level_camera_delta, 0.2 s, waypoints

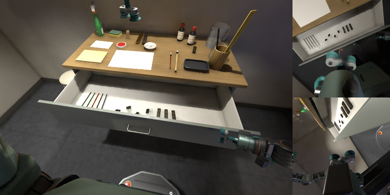R 305 496 198, -81 36 47, 19 91 -37, 40. L -48 135 410, 12 99 0, 68 -8 -73, 40. Camera 717, 0 78 63, 100 0 0

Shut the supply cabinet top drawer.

R501554487495504493500 L500500500500500500500
